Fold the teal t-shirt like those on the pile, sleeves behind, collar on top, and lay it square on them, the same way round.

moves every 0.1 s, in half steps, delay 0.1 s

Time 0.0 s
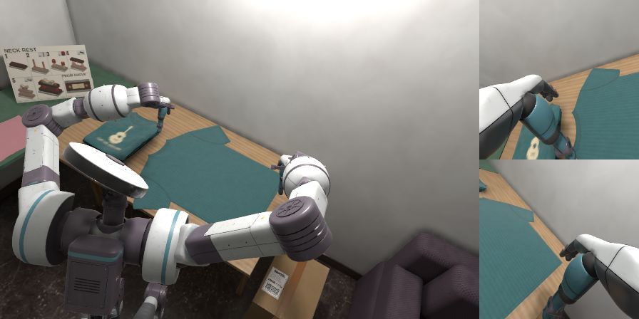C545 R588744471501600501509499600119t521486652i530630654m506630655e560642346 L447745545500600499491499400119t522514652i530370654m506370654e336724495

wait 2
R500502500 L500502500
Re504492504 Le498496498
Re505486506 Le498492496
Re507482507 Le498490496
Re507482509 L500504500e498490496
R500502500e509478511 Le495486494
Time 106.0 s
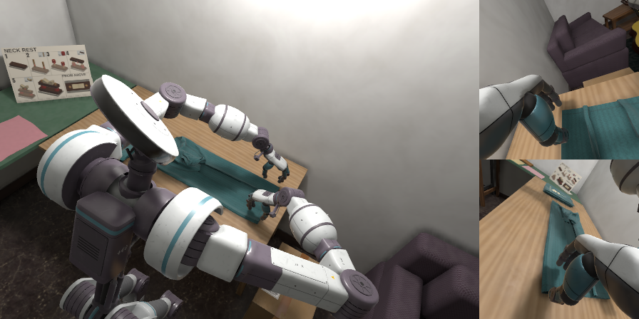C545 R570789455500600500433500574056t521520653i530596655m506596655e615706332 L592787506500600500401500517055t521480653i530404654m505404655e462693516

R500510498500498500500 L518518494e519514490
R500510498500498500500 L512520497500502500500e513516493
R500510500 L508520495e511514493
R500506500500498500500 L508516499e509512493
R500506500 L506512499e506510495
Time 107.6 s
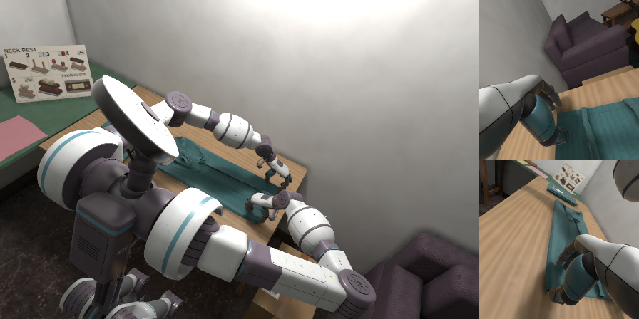C545 R570795455500600500432500573056t521520653i530596655m506596655e615709334 L596797504500600500402500518055t521480653i530404654m505404655e466700512

R500510500 L500510496
R500510502 L498510496
R500512502 L498512498
R502510502 L500510498502500500500
R502510502 L500510498
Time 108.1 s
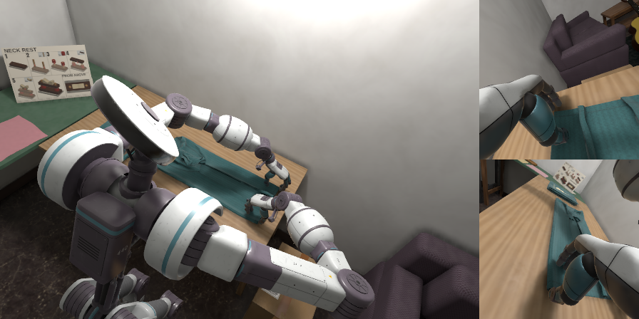C545 R570798455500600500432500573056t521520653i530596655m506596655e615710334 L596800503500600500402500518055t521480653i530404654m505404655e466702512

R500510502 L500510496
R500512500 L500512496
R500510500 L500512498
R500508500 L500508498
hold
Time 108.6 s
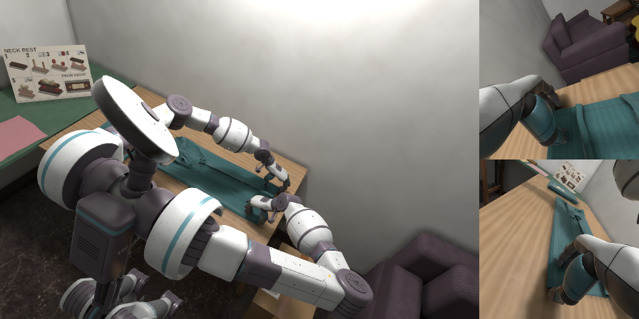C545 R570801455500600500432500573056t521520653i530596655m506596654e615711335 L596802502500600500402500518055t521480653i530404654m505404655e467703512

hold
hold
L500502500
R500504500 L500504500
L500506500
R500506500 L500506500
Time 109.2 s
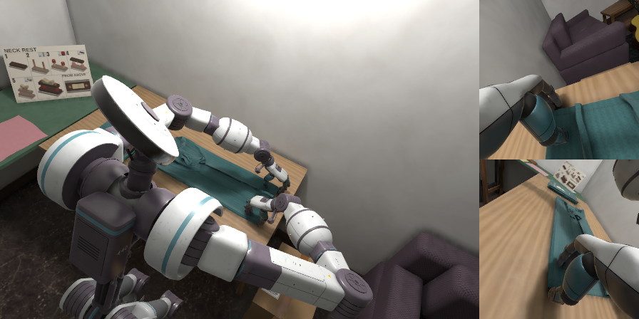C545 R570801455500600500432500573056t521520653i530596655m506596654e615712335 L596803502500600500402500518055t521480653i530404654m505404655e467704511

Rm500501500 L500506500
L500506500
hold
R502506500 Lt501501501
hold
Ri500501500
Rm500501501 Lt502501500
hold
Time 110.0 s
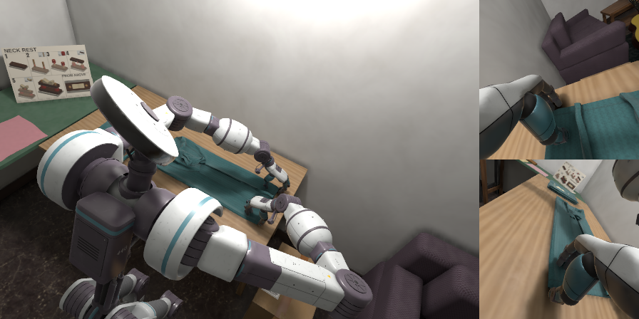C545 R570801455499600500432499573056t521520653i530596655m506596654e615712335 L596803502499600501402499519055t521480653i530404654m505404655e467704511

hold
Rt500502500i500498500m500498500 Lt501500500
Rt500506500i500496500 Lt501494500i500503500m500502500
Rt501512498i500492499m500496499 Lt501488498i500507499m501504499
Rt501515497i500490498m500495499 L500506500t501484498i500510499m501506499
R500506500t501517497i500488498m500493499 L500506500t502479496i499513498m500508498
R500504502t500510499 L498504502t501485497
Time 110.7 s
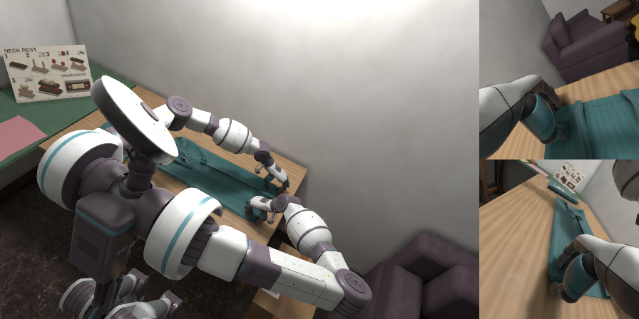C545 R570802456500600500432499573031t523536651i530586653m506590653e615712335 L596804502499600501402499518032t522465651i530415653m506410653e467704511

R498504504t500509498i500492499m500494500 L496504502t501488498i500508499m500506500
R498504504t500504500 L494504503t500497500i500503500
R496504504t500502500i500497500m500497501 L494504501m500504500
R496506502t500498501m500498501 L494504501t499501501i500500501m500503500
R496506502t500501500i500498500m500498500 L494504503
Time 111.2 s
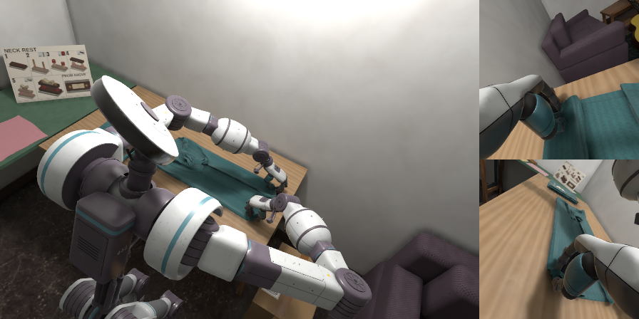C545 R569802456500600500432500573018t522543650i530579652m506583653e615713336 L594804502500600500402500519017t522457650i529421653m506418653e465704512

R496506504t500500501i500499501m500499501 L494506505m500502500
R496506504t500506499i500496500m500497500 L494506505t500497500i500504499m500504500
R496504504t501508498i500495499m500497500 L492506505t500497500i500505499
R496506504t501514496i499491498m500495500 L492506505t501490497i500509498m500505499
R496506504t501511497m500496500 L492506503t501489497i500509498m500506499
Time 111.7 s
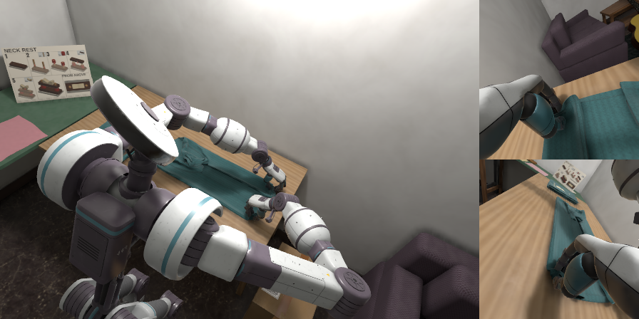C545 R568802457500600500432500573007t522548650i530574652m506577652e615713337 L593804502500600500402500518008t523452650i530425653m506422653e464704513

R496506504t502514495i500490497m500495499 L494506503t501486495i500511496m500507498
Ri500490497m500495499 L494506503t501486495i500512496m500507498
R498506504t503515494i500488496m500495499 L492506503t502485495i500513496
R496504504t503516494 L492506503m500506498
R496506504t503517494i499487496m500496499 L492508503t502484495i499514496m501507498
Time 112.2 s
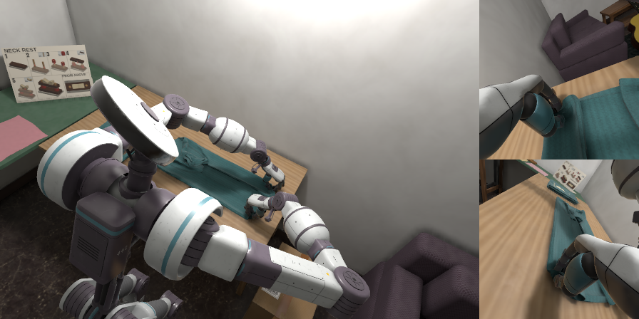C545 R567802458500600500432500573002t521550650i530572653m506572652e615714338 L592804503500600500402500518005t523450650i530425653m506424653e463704514

R496506504 L492508503t502484494i499515495
R496506504t503517494i500486495m501496499 L492508505t502483494i499516495m500508498
R496506504t503518493m501496499 L492508505t502483493m500509497
R496506504i500486495 L492508505t502482493i500516494
R494506505t503518493i499485495m500495499 L490508505i500517494
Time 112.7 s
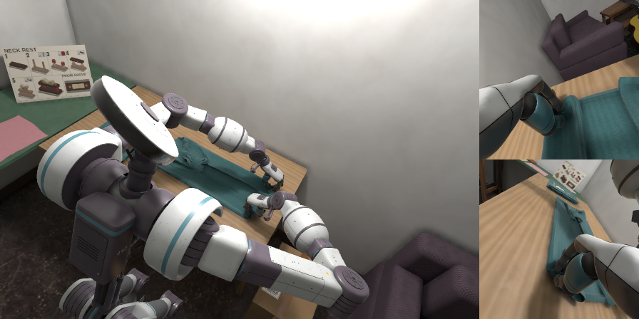C545 R566802459500600500432500573001t521550650i530572653m506571652e615714339 L591804503500600500402500518004t522450650i530426654m506426654e462704514

R496506504
Rt503519493 L494508503
R500506502t504520492i499485494m500495498 Lt502481493m500509497
L498506502
hold
Lt502480492i499517494
Li499518494m501509496
R500506502
L498508502
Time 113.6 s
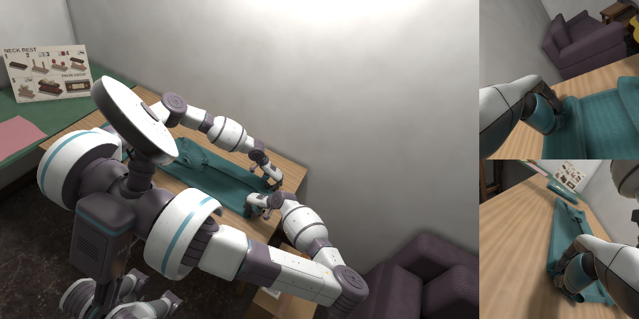C545 R566802460500600500432500573000t521550650i529571654m506570652e615715339 L590804503500600500402500519003t522450651i530427654m506427654e461703515

Li499518493m500510496
Lt502479492
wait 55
R498496502 L496500504500500500500
R496488502500498498500 L494490505
R494480505i500484494 L493480507
R492476505t504520492 L493474507500502498500
R490472505498500498500 L491472507
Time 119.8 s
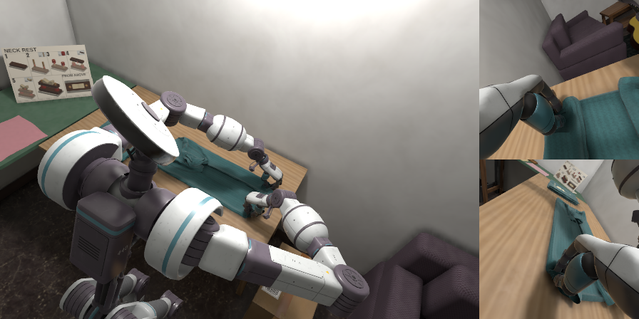C545 R565799460501600500431500572000t521550650i530571654m506569652e615714340 L589801504500600500402500519003t522451651i529426654m505427654e459701516

R488472505498498498500t503521492m500495498 L489472507500502498500
R487470507498498498500 L489470509e481480510
R485470508498498498500 L487472509498502498500m501510496e479482510
R483470510498498498500i499483494 L483470512498502496500
R479470510496498498500 L479470512
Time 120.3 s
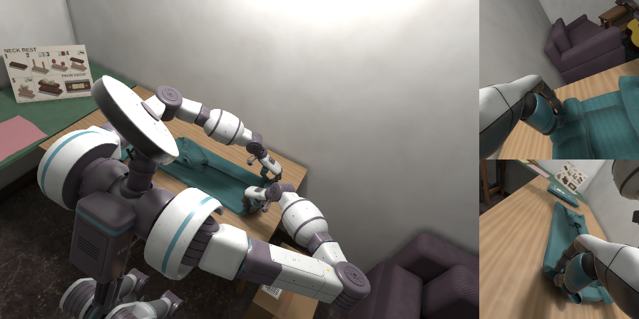C545 R562790462502600498430503571000t521551651i530571654m505569652e616712342 L586793506503600500402503521003t522451651i529426654m506427655e453697519

R475468513496498498500m501494498 L477466512500502496500t502478491i500519493
R473468513498496496500t504522491i499483493 L476466516500504496500
R469470515498496496500 L472470517498504496500
R468470517498496498500i499482493 L468470519e459490514
R466470519496496498500 L464470522498504496500e455488514
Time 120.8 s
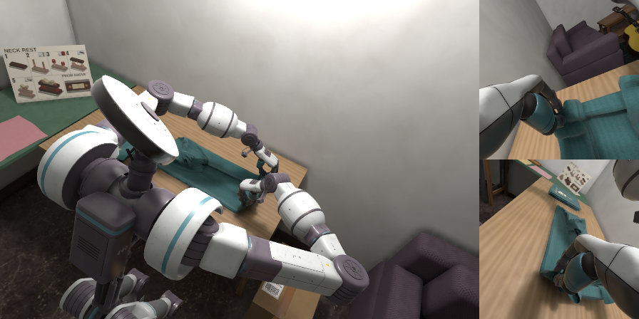C545 R555782465505600496428506569000t521551651i529571654m506568653e616713350 L579784510506600499403506523003t523451651i530427655m506427655e443694523

R462470520496496496500i500482493e501500546 L462472522
R458472522496498496500e499500552 L458474524498504496500
R454474525498496496500m500494498 L456470526497504494500
R450478525498496496500 L452478527497504494500
R448476527496496496500 L451476531498504496500
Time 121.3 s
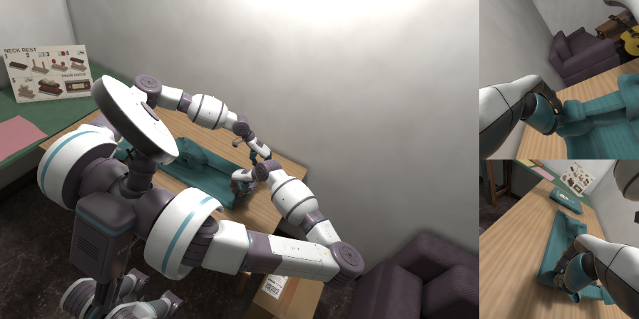C545 R544775471508599493426510567000t521550651i530571654m506568653e616714363 L569777516510599498404511526003t523451651i530427655m506427655e428693527

R447478529495496494500t504523491 L447478531498504496500
R445480530495496494500 L445482532497504494500e436508506
R441484530498496496500i499482493m501494497 L443484532497504494500
R439484532498494496500e482502578 L441484534497504494500
R439486532495494494500 L439486534498506496500
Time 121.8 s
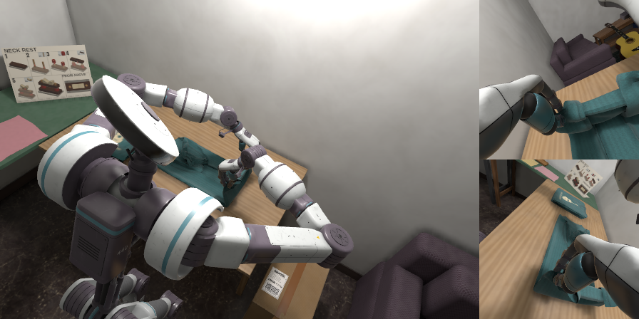C545 R529770479512599490424516564000t521550652i530571655m506568653e612717383 L554771525515599496406516529003t523450651i530427655m506427655e411696528

R439488534495496494500t504524490i500481492 L439490536498506496500
R437494534496496496500 L437494536497504494500e439518496
R437494536498496496500 L437494536497504494500e439514494
R435494535498496496500 L437494536497504494500e441516492
R435498533497496494500 L437498534497504494500e445518489
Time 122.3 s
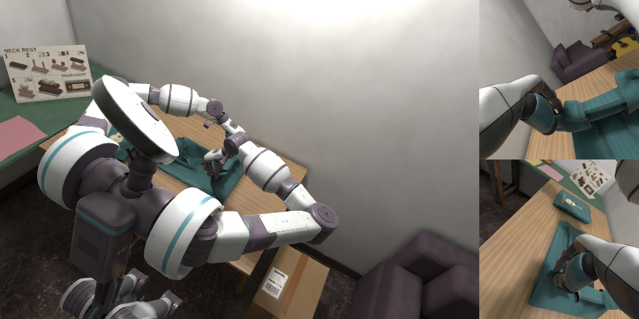C545 R513767488517598487423521560000t522551652i532570655m506568653e604718405 L538768534520598493408521533003t523450651i530427655m506427655e395700527

R435502533497496494500 L435504535498504496500e447518489
R437500534498496496500 L437502536498504496500e451516489
R439504534498496496500 L439504534498504496500e455516488
R441504532498496496500 L443502534498504496500e459514488
R443506530498496496500 L445506532498504496500e463512488
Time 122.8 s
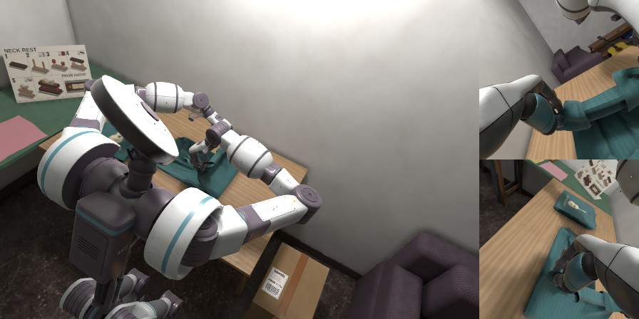C545 R497767497522596485422527556000t522551652i532570655m506568653e593719424 L522768544524597491410526536003t523450651i530426655m506427655e382705524

R446506527500496496500 L447508529498504496500e465512487
R450506527500498496500 L449508529498502496500e467510489
R452508525498498496500 L452508525498502496500e471510489
R456508524 L456508524
R462506520500498498500 L464506522500502498500
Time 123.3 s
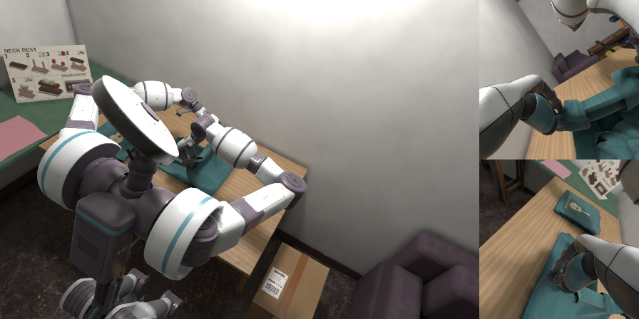C545 R483769505525595483421531553000t522551652i532570655m506568653e581719437 L508770551527595488412530537003t523450651i530426655m506427655e373707521

R477506510 L477506512
hold
hold
hold
hold
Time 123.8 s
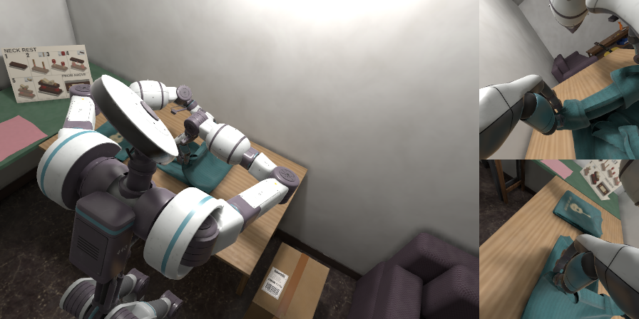C545 R479770507526595483421531553000t522551652i532570655m506568653e578720440 L504771553528595488413530538003t523450651i530426655m506427655e372708520

hold
R498500500
R498500500
hold
hold
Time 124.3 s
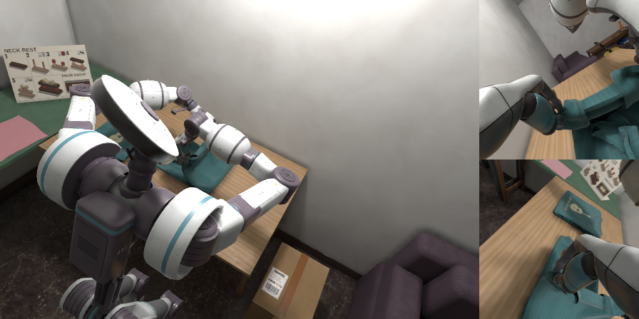C545 R479770507526595483421531553000t522551652i532570655m506568653e578720440 L504771553528595488412530538003t523450651i530426655m506427655e372708520

R488500505 L490500505500502498500
R479498512498498498500 L479498512
R472498517 L470498519498500496500
R466498517 L468498519
R466500517500500498500e469492529 L466502519498502498500e485498495
